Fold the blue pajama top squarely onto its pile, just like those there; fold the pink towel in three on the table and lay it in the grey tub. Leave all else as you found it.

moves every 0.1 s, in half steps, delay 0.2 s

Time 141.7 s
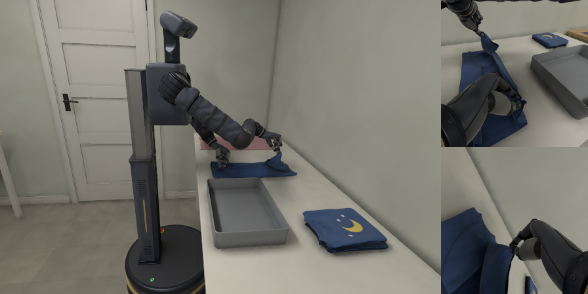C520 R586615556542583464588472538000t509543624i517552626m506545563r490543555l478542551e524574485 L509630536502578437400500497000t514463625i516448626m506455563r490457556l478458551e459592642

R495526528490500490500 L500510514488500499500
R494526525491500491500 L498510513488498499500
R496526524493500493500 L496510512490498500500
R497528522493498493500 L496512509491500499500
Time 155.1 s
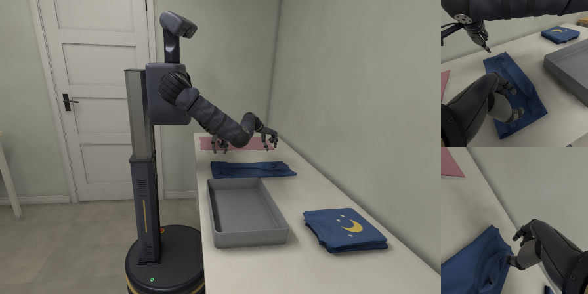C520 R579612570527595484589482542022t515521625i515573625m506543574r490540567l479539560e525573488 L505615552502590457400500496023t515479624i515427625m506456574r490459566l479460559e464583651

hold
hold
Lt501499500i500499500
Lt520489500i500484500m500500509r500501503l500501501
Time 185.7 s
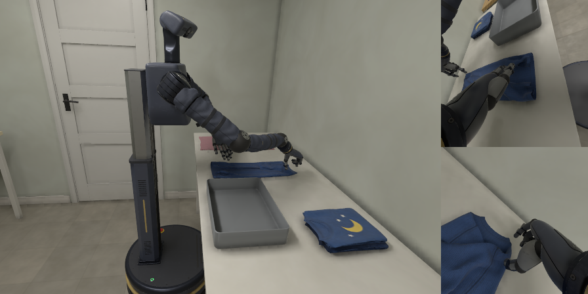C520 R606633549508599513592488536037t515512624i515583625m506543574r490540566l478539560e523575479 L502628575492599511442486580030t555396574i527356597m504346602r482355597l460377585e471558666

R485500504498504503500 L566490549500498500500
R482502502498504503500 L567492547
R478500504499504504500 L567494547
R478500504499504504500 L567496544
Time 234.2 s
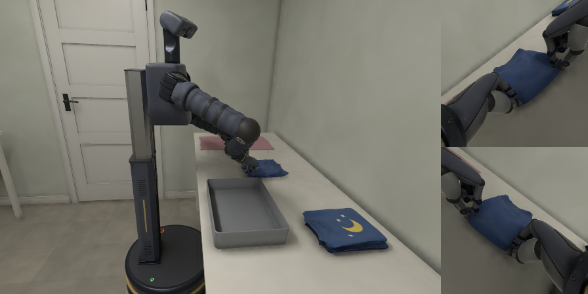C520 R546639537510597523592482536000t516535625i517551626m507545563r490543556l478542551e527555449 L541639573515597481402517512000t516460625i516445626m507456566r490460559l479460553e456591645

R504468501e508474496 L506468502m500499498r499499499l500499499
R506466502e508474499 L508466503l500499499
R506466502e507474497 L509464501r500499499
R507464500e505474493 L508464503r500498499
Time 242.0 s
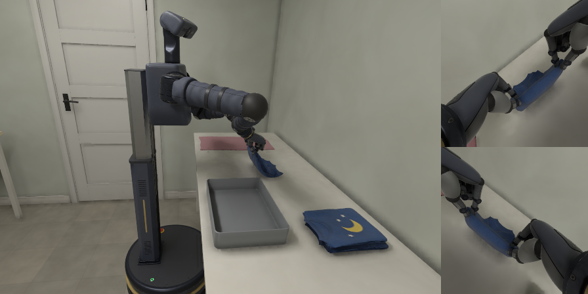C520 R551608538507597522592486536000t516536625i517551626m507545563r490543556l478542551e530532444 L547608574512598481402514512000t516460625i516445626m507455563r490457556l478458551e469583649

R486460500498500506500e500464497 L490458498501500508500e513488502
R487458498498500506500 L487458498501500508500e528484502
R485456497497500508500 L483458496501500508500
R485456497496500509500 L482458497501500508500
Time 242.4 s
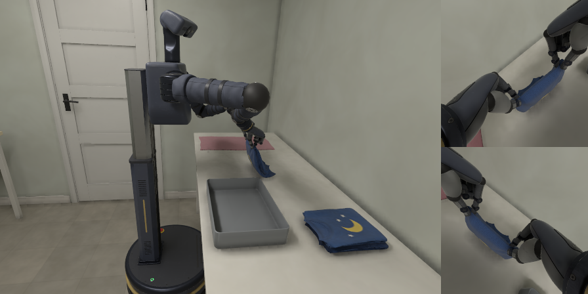C520 R548599537502598520593491536000t516536625i517551626m507545563r490543556l478542551e530524444 L544599573507598482401509512000t516460625i516445626m507455563r490457556l478458551e473580649

R482454497496500509500 L482456497500500510500
R480456498495500511500e495456504 L481456496501500513500
R477458498495500511500e495454504 L481456496501500513500
R477458498495500511500e494458498 L478458497502500511500
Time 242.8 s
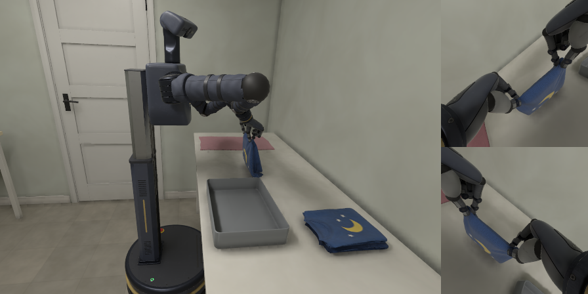C520 R544590537495598517593498536000t516536625i517551626m507545563r490543556l478542551e529515443 L540590573500598482401502512000t516460625i516445626m507455563r490457556l478458551e480578648

R477460498496498512500e491462499 L476460496502500511500
R475462497498500510500 L473462496502500511500
R476466496496500509500 L473466496502500511500
R475470497496500509500 L475468497502500511500e529474501
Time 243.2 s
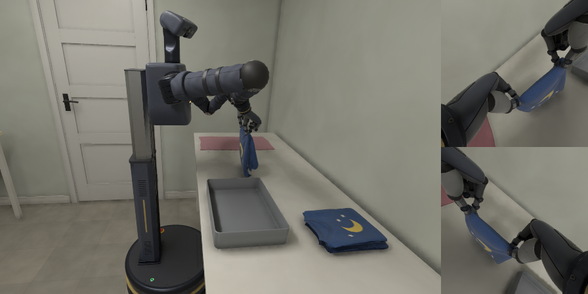C520 R539581536487598515593507536000t516535625i517551626m507545563r490543556l478542551e527507443 L534581572492598484401494512000t516460625i516445626m507455563r490457556l478458551e486574647

R473474496496500509500 L476472496502502511500e529462511
R473476496496500509500 L475476497500500510500e524458514
R475480497497500508500 L475480497500500510500e519466511
R477484498497500508500 L478484497e514474505
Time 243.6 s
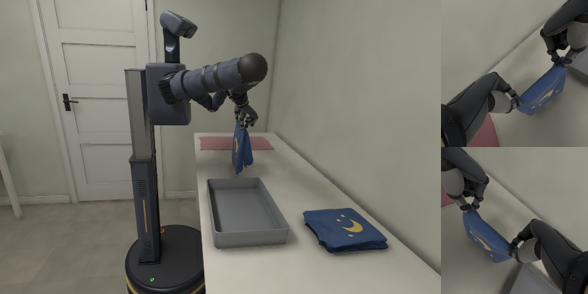C520 R533575535481597512593514535000t516535625i517551625m507545563r490543556l478542551e525502443 L529575571485598485402486512000t516460625i516445626m507455563r490457556l478458551e492567648

R487490498 L487492498502500504500e508486503
R496496499 L496496499500500503500
hold
hold
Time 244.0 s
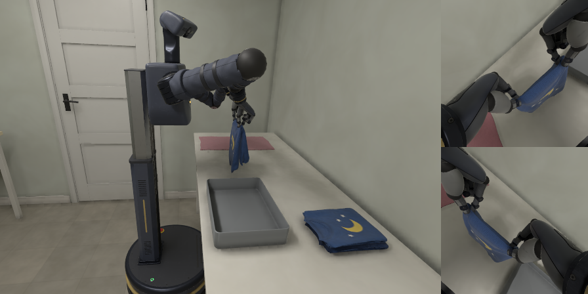C520 R530573535478597511592517535000t516535625i517551625m507545563r490543556l478542551e525500443 L526573571481597485402483511000t516460625i516445626m507455563r490457556l478458551e494564649

hold
hold
hold
hold
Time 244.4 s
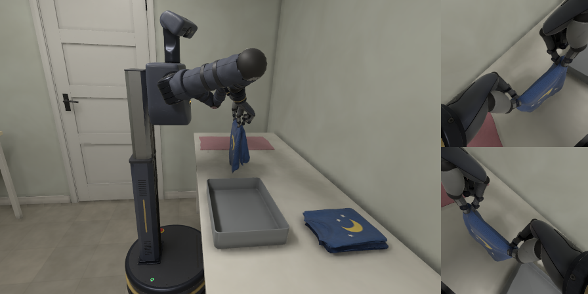C520 R530573535478597511592517535000t516535625i517551625m507545563r490543556l478542551e525500443 L526573571481597485402483512000t516460625i516445626m507455563r490457556l478458551e494564648

hold
hold
hold
hold
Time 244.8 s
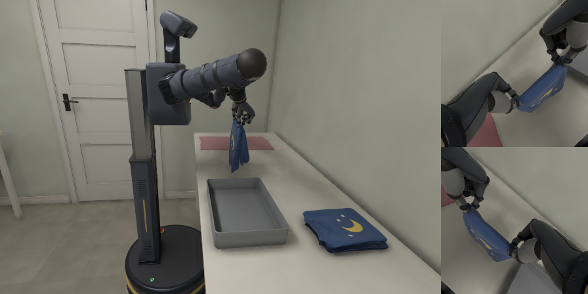C520 R530573535478597511592517535000t516535625i517551625m507545563r490543556l478542551e525500443 L526573571481597485402483512000t516460625i516445626m507455563r490457556l478458551e494564648

hold
hold
hold
hold
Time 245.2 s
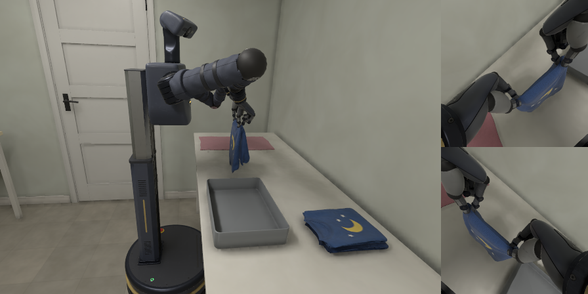C520 R530573535478597511592517535000t516535625i517551625m507545563r490543556l478542551e525500443 L526573571481597485402483512000t516460625i516445626m507455563r490457556l478458551e494564648

R512508501 L512508501e499488509
R522516503499500502500 L522516503500500503500e499480516
R528520505498500506500 L528522505499500504500e498488510
R531522505 L531522505499500504500e498500503
R529528503498500503500 L529526503499500504500
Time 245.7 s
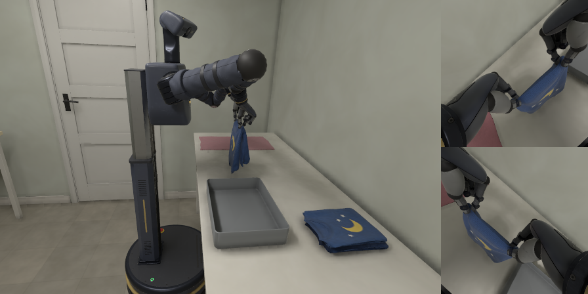C520 R533575535477597510592518535000t516535625i517551625m507545563r490543556l478542551e526502444 L529575571480597485402481512000t516460625i516445626m507455563r490457556l478458551e493561651

R528530502 L528530502500500503500
R529534503499500502500 L528536502500500503500
R528538505 L529538503
R529540503499500502500e511516512 L528540505
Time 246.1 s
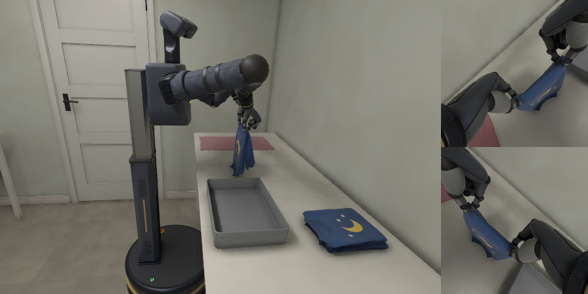C520 R539581536474596509591521535000t516535625i517551625m507545563r490543556l478542551e528506446 L535582572477596485403478512000t516460625i516445626m507455563r490457556l478458551e493563650

R531540505499500502500 L528540505500500503500
R533534506500500503500 L533534506
R538528505 L538528505
R545520505 L545520505
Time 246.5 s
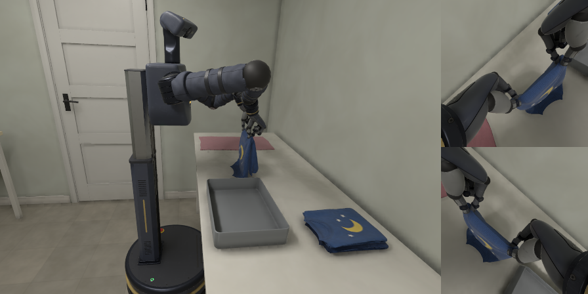C520 R546590537472596508591523535000t516535625i517551625m507545563r490543556l478542551e531511448 L541590573475596486404476512000t516460625i516445626m507455563r490457556l478458551e492566649

R550514506500500500500 L550516506e511508481
R553512508 L553512508e515508479
R556512507 L555512509
R556514507 L556512507
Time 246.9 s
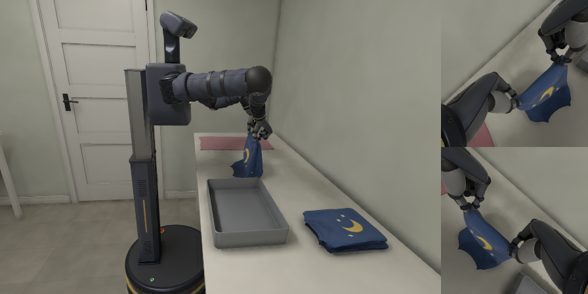C520 R556594538471595508590524535000t516535625i517551625m507545563r490543556l478542551e533513451 L551594574474596486404476512000t516460625i516445626m507455563r490457556l478458551e494568645

R554516506e510510521 L554516506
R551520507500500497500 L551522507
R550526506501500496500 L549526507500500497500
R547532506 L547530506499500494500
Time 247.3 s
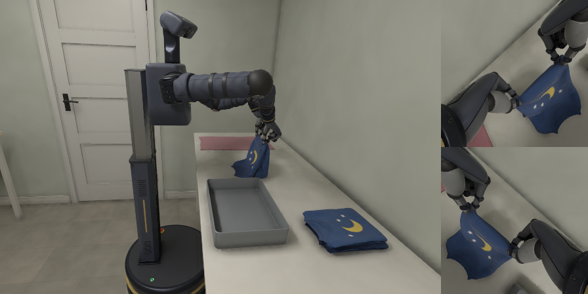C520 R567598540471595508590524535000t516535625i517551625m507545563r490543556l478542551e535516456 L563598576474596486404476512000t516460625i516445626m507455563r490457556l478458551e498567641

R547534506502500497500 L547534506
R544536507501500496500 L544538507501498496500
R544536507501500496500 L544536507501498496500
R543536505501500496500e509524526 L543536505501500496500
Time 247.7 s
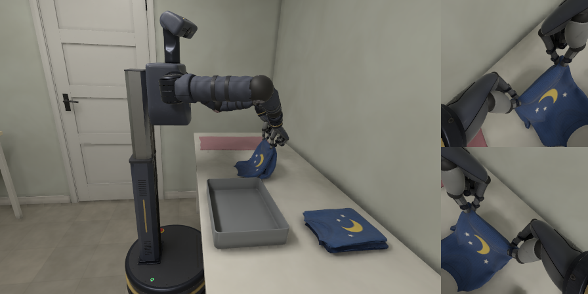C520 R578604541473596509591522536000t516535625i517551625m507545563r490543556l478542551e537523461 L573605577476596485403478512000t516460625i516445626m507455563r490457556l478458551e500569637

R541538504502500497500e504526525 L540538506
R538540505502502497500 L538538505498500496500
R535536505501502496500 L535536505499500494500
R522522503 L520522502
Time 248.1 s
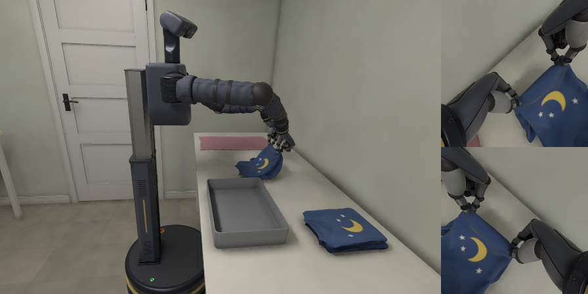C520 R587613542475596510591520536000t516535625i517551625m507545563r490543556l478542551e538529466 L582613578478597485403480512000t516460625i516445626m507455563r490457556l478458551e503570632

R507508500501500498500 L506508502
hold
hold
hold
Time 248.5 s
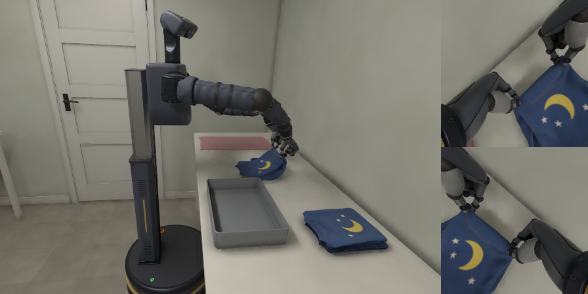C520 R591617543477597510592518535000t516535625i517551625m507545563r490543556l478542551e538532468 L587617579480597485402482512000t516460625i516445626m507455563r490457556l478458551e503570631

hold
R509510501 L509510501
R516520501501500498500 L516520501
R519528504 L520528502500500497500
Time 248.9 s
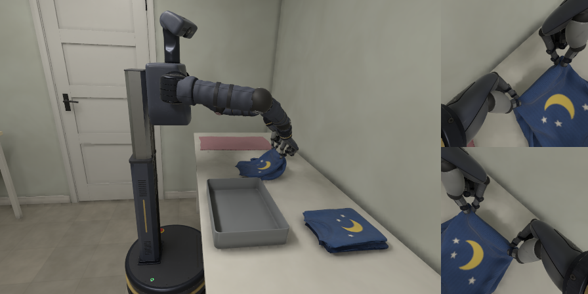C520 R591617543477597510592518535000t516535625i517551625m507545563r490543556l478542551e538533469 L587617579481597485402482512000t516460625i516445626m507455563r490457556l478458551e503571630

R523532502500500497500 L522532503
R525536503500500497500 L524536504500500497500
R525536506502500497500 L527536504
R527538504 L525538503500500497500
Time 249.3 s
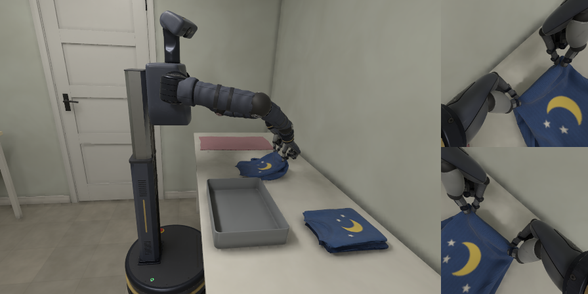C520 R596623543478597510592517536000t516535625i517551625m507545563r490543556l478542551e538539473 L591623579481597485402483512000t516460625i516445626m507455563r490457556l478458551e505572626

R525540503500500497500 L525538503
R523538502500500497500 L522538503500500497500
R522536503 L522534503
R519530504502500497500 L518532503502498497500
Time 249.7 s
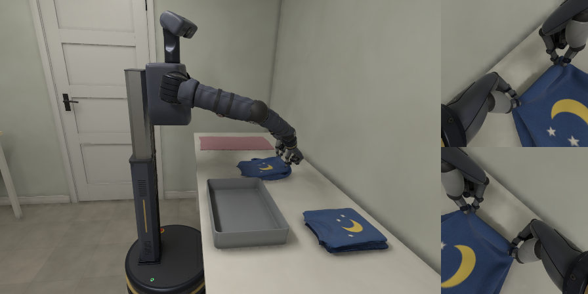C520 R601632544480597511592515536000t516535625i517551625m507545563r490543556l478542551e537547479 L597632580483597484402484512000t516460625i516445626m507455563r490457556l478458551e508572620

R513526502 L516526501
R508516499 L509514501500500497500
hold
L499500502500500500500
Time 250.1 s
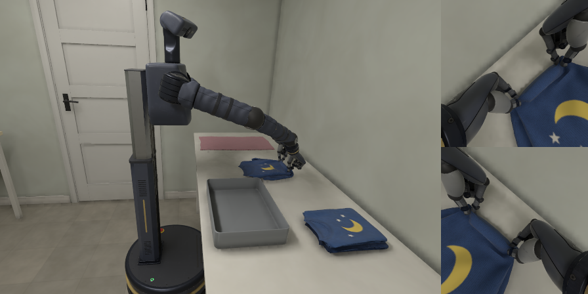C520 R605638544481597512592514536000t516535625i517551625m507545563r490543556l478542551e535553485 L600638580484598485402486512000t516460625i516445626m507455563r490457556l478458551e510572615

hold
R500500500
Ri506469483
Rt502527488i504477488m500500502r500500501l500500501 Lt502474488i504525488m500501502r500501501l501501501
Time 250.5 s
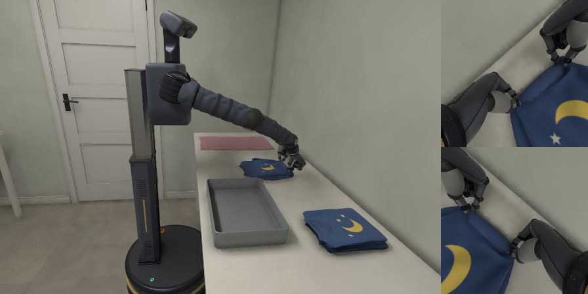C520 R605638544481597512592513536000t516535625i517551625m507545563r490543556l478542551e535553485 L600638580484598484402486512000t516460625i516445626m507455563r490457556l478458551e509572615

Rt501506496i500503499m500499506r500499504 L500500500t500497497i501503497m500501506r500502504l501502504
Rt499486499i498520500m500499510r500498508l501497505 Lt499518499i498482500m500502508r500501506l500501505
Rt499481500i498522500m500499509r500499505l501498505 Lt499522499i498478499m500501508r500502508l500502507
Rt499479500i498522499m500499504l500499503 Lt499522499i498479499m500500505
Rt500491500i500509499m499500502r500500502l500500502 Lt500510500i500492499l501501503
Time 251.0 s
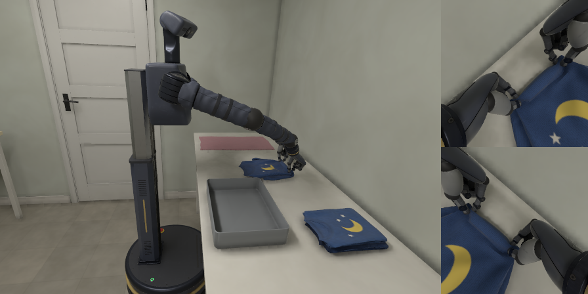C520 R605638544481597512592513536007t515531624i516562626m507543571r490541562l478540555e535553485 L600638581484598484402486512006t515468624i516437626m507457570r490459561l478460555e509572615

Rt500498500i500502500l500500502 Lt500502500i500499500m500499502r500500502
Rt500502501r500500502
Rr500500502l500500502 Li500501500
Rt500501500i500499500l501500501 Li500501500
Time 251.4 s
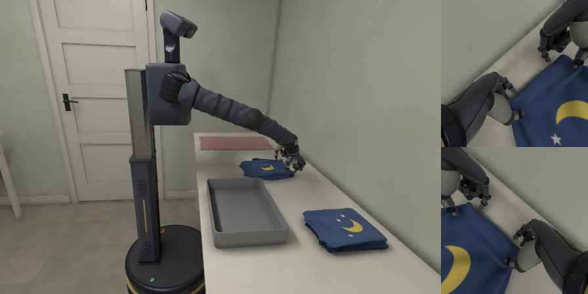C520 R605638544481597512592514536028t515517624i515576625m506543574r490541564l478539558e535553485 L601638580484598484402486512028t515483624i515424625m507456574r490460566l479461559e510572615

Rr500499501l501500501
R500498500 L500498500
R500482500 L500482500
R501460498e513464482 L500460503
R501450496 L499450504
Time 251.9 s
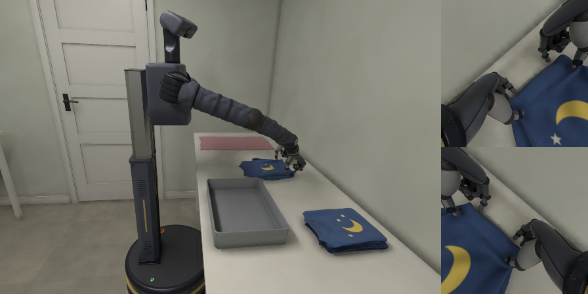C520 R605638545481597512592514536026t515519624i515576625m506543574r490540566l479539559e535552484 L601638580484598484402486512027t515482624i515425625m507456574r490460566l479461559e509572615

R498450496498498499500 L498452503501504498500
R495456497500490497500 L495458504501512496500e497486529
R495460494500480493500 L492462504500518493500
R490466493501476491500 L487464505501522491500
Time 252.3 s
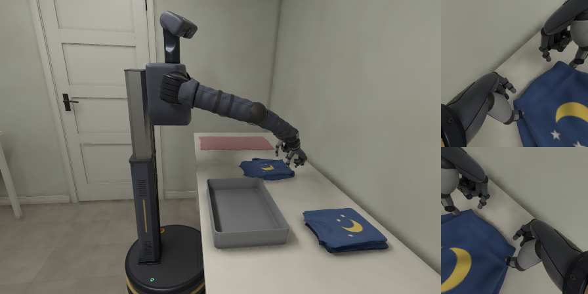C520 R605628544482598511592513537026t515519624i515576625m506543574r490540566l479539559e538544479 L600628581485598485402487514027t515482624i515425625m507456574r490460566l479461559e509569621

R485466490502474490500 L482466505501526491500
R478466487501474488500 L475466507502528490500
R473466486501474488500 L470468508502526490500
R467470484500474490500 L463470511501526491500
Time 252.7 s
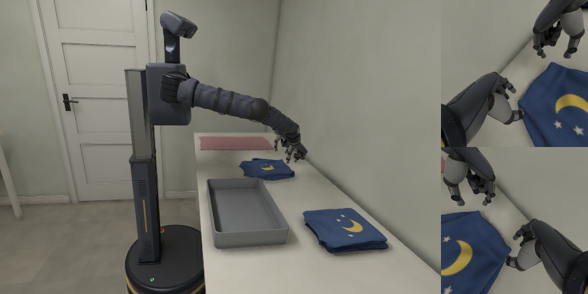C520 R603620542487599509585506553026t515519624i515576625m506543574r490540566l479539559e538540469 L598620582490599489405493530027t515482624i515425625m507456574r490460566l479461559e506569629

R462474481501474491500e489478446 L459474513501526491500
R459476479501474491500e489480449 L455476512500526490500
R456480476501474491500e485484445 L450480512500526490500
R454482475501474491500 L449484513501526491500
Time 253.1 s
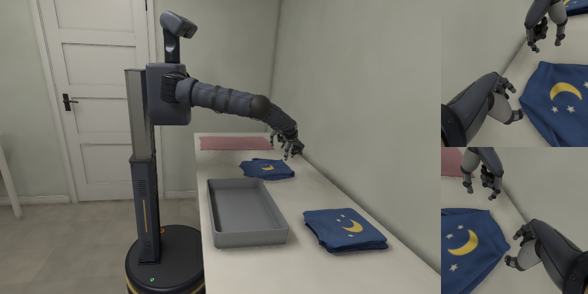C520 R596614538494600508573499568026t515519624i515576625m506543574r490540566l479539559e536535458 L590614585496600492412500548027t515482624i515425625m507456574r490460566l479461559e499569638

R451486476501476491500 L448486515501524491500
R451490476501478491500 L446490514501522491500
R451494476500478493500 L446492514502522494500
R454496478500480493500 L450494512502520494500
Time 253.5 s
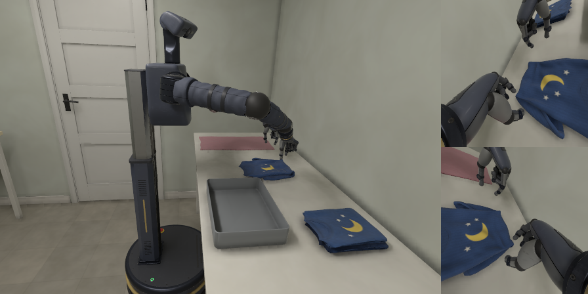C520 R586611533500600508559494580026t515519624i515576625m506543574r490540566l479539559e531533447 L579611588502600493423506563027t515482624i515425625m507456574r490460566l479461559e491569647

R458498480500484493500 L455498512502516494500
R472500488501490496500 L470500508501510496500
R489500495
L500500500499502502500
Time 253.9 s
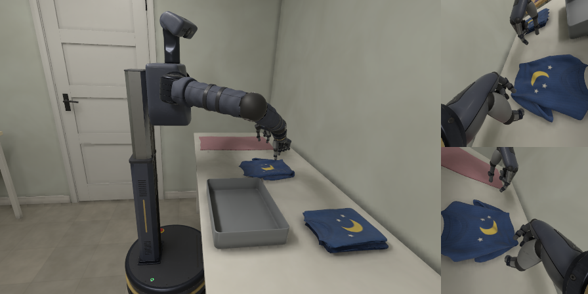C520 R577610529505600508548491587026t515519624i515576625m506543574r490540566l479539559e527533440 L569610591506600494432508573027t515482624i515425625m507456574r490460566l479461559e483569654

hold
hold
R490502500500494497500e502490501 L492502497502504497500
R481504499497490493500e498492496 L483506496503508492500
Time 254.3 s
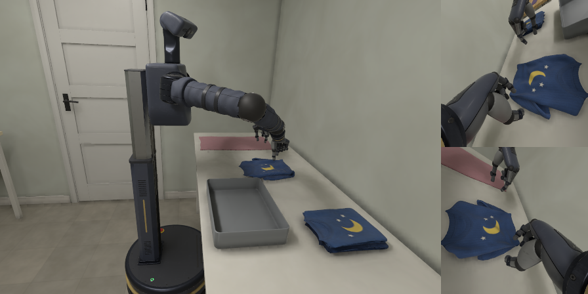C520 R577610529505600508547490588026t515519624i515576625m506543574r490540566l479539559e527533439 L569610591506600494433509574027t515482624i515425625m507456574r490460566l479461559e483569653

R477504498497490491500 L478510497504510491500
R473510496497488491500 L478512497504512491500
R472512498498486489500 L476514496506514492500
R472514498498486489500 L476516493507514490500
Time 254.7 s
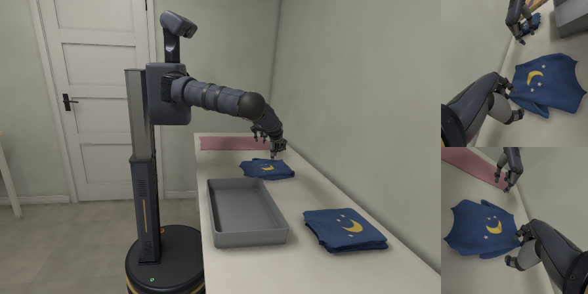C520 R573611528509599507541490591026t515519624i515576625m506543574r490540566l479539559e526532438 L566611590511599496438510578027t515482624i515425625m507456574r490460566l479461559e480569655

R471518499498486489500 L471520492505514489500
R468522500498484486500 L470522494505516489500
R468524500498484486500 L467524494506516487500
R467526502498482486500 L470526494506516487500
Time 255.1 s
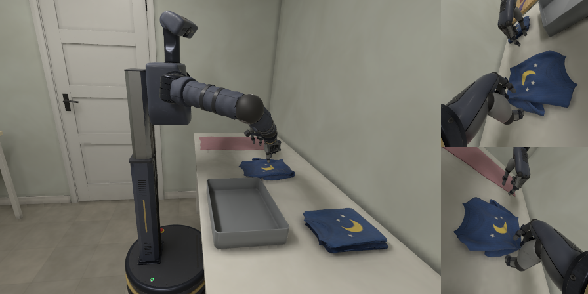C520 R567614528517598507530488595026t515519624i515576625m506543574r490540566l479539559e524535436 L560615589518598498448511585027t515482624i515425625m507456574r490460566l479461559e476570657

R468528500496482485500 L469530493506518487500
R468530500496484485500 L469532493506518487500
R468532500498484486500 L466532493506516487500
R467532502498484486500 L466534493506516487500
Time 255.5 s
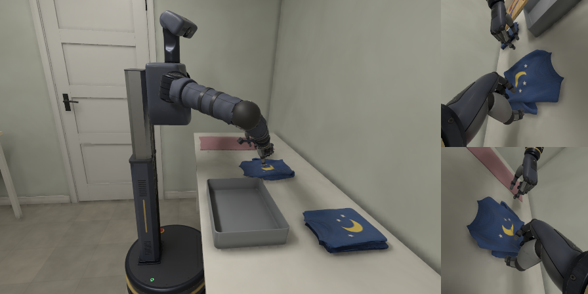C520 R561620528527596507516489598026t515519624i515576625m506543574r490540566l479539559e522541433 L554621588527596500460511591027t515482624i515425625m507456574r490460566l479461559e470570659

R467538502499484484500 L463536494505516486500
R469542503500484486500 L461538493505516486500
R473544503499486487500 L466540493504514488500
R481544503501488488500 L475542494504512488500
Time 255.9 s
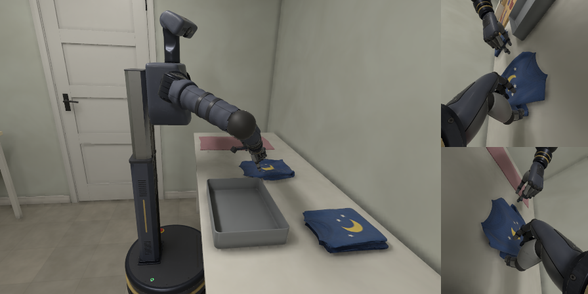C520 R554628529536593509503489599026t515519624i515576625m506543574r490540566l479539559e518549432 L547628586537593500472511595027t515482624i515425625m507456574r490460566l479461559e465571660

R491544503500492493500 L490542498501508491500
R499542502 L497542498
R503540502 L504540498500502500500
R505536503 L506536499
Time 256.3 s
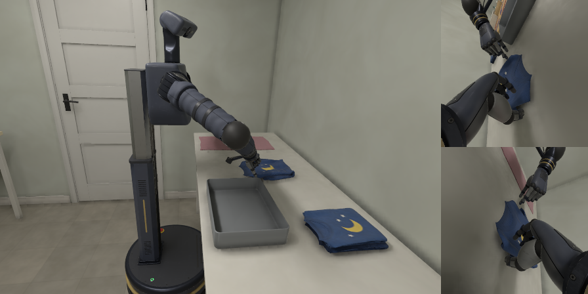C520 R551637529542590512495489599026t515519624i515576625m506543574r490540566l479539559e515557433 L543637585544590499480511597027t515482624i515425625m507456574r490460566l479461559e462574659

R503522502 L503520500
L500508500
hold
Lt503500501
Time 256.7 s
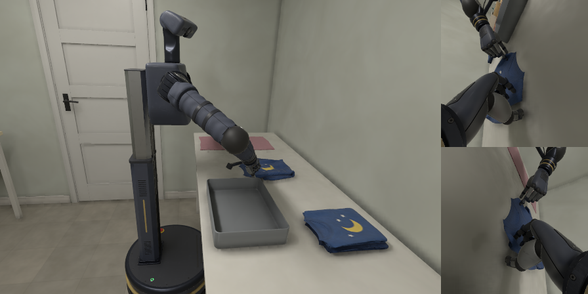C520 R552642530542590512495489599026t514519624i515576625m506543574r490540566l479539559e515560435 L543642585544590499481510598026t513481624i515425625m507456574r490460566l479461559e463575658

Rt502503500i500496500 Lt503497501i500504500
R502504501t502504500i500495500 L501506498t502496500
R500504503i500495500 L501506496t502495500i500504500
R501504506t502504500i500495500 L502506494t502495500i500504500
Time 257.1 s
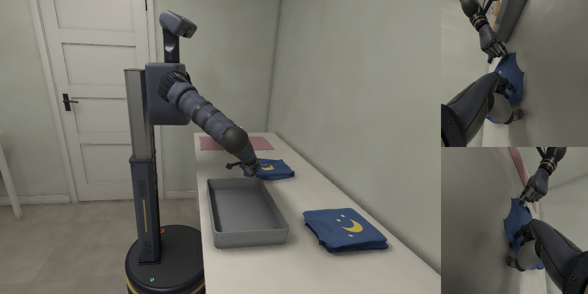C520 R552642530542590512495489599024t513519624i515574625m506543574r490540566l479539559e515560435 L543642585544590499481510598025t513481624i515427625m507456574r490460566l479461559e463575658

R501502506t502504500i500495500 L502504494t503495500i500504500
R500502507t502504500i500495500 L502504494t503495500i500504500
R500502507t502504500i500494500 L502504494t503495500i500504500
R499502504t502504501i500494500 L502502494t503495500i500504500
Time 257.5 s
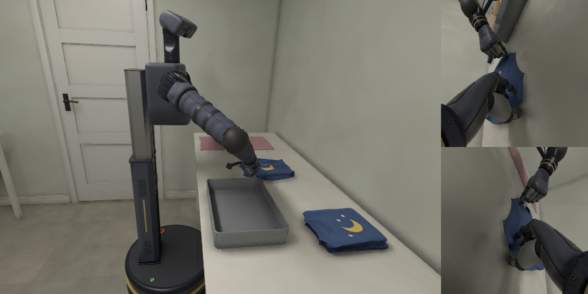C520 R552642531542590512495490599019t513522624i515569626m506543574r490540566l479539559e516560436 L544642584544590499481510598019t512478624i515431625m507456574r490460566l479461559e464576657

R499502504t502504500i500494500 L500502493t503495500i500505500
R501502506t501505500i500493500 L500502493t503495500i500505500
R500502507t502506500i501493500 L500502493t502495500i500505500
R500500507t502505500i501493500 L502502494t502495500i500505500
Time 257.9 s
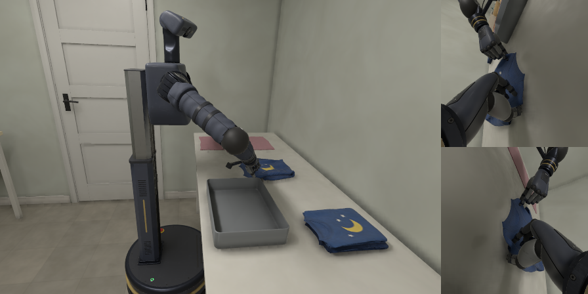C520 R552642532542590512495489599012t513526625i516562626m506543574r490540566l479539559e516561437 L544642583544590499481510598012t513473624i515436625m507456574r490460566l479461559e464577656

Rt502505500i501493499 L502502494t502495500i501505500
R499500504t501506500i501492499 L501502496t502495500i501505500
R499500504i501493499 L501502496t501495500i500505500
R501500506t500506500i501493499 L499502494t501495500i501506500
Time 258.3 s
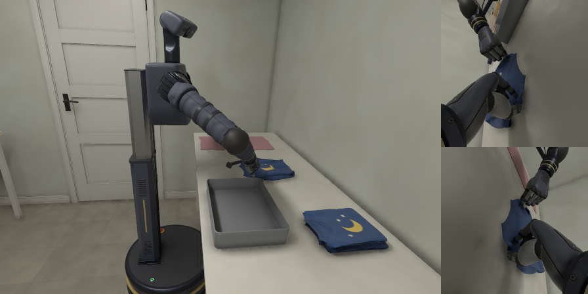C520 R552642533542590512495489599004t515531625i516555626m506543574r490540566l479539559e516561437 L544642581544590499481510598004t514468624i516442626m507456574r490460566l479461559e464577656

R501500506t500507499 L501502496t501495500i501506499
Rt500508499i500495498 L500502497t501494500i501507499
Rt501509497i501494498 Lt501494499i501506498
Rt501517495i502486495m501500498r500500497l500500498 Lt501492499
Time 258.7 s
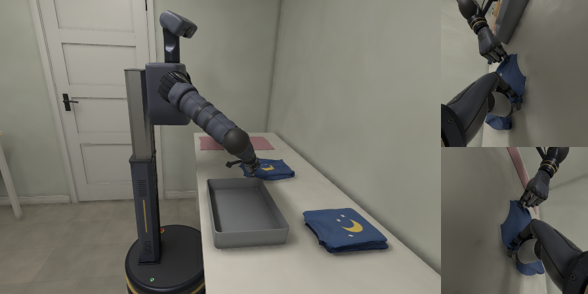C520 R552642534542590512495489599000t515533625i517551626m506543574r490540566l479539559e516562438 L545642580544590499481511598000t514464625i516447626m507456574r490460566l479461559e465578655

Rt502521493i503483493m501500497 Lt501491498i501506498
Rm500500497r500500497l501500497 Lt502478492i503519492m500500497r500500497l500500498
Rm500500497r500500497 Lt504466486i506529485
Rm500500497r500500497l501501498 Lt505463482i507533481m500500497r500500497l501500497
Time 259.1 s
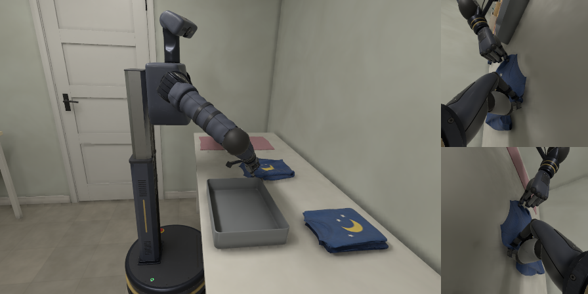C520 R552642534542590512495489599000t515534625i517550625m507543572r490540564l479539558e516562438 L544642580544590499481511598000t514464626i517449625m507456574r490460566l479461559e465578655

Rm500500497r500500497l500500498 Li506533481m500500497r500500497
Rm500500497r500500497l500500498 L500502500t505464483m500500497r500500497l501499497
Rm500500497l500500498 Lm500500497r500500497
R497500500m500500497r500501497l500501498 L497500500m500500497r500500497l500500498
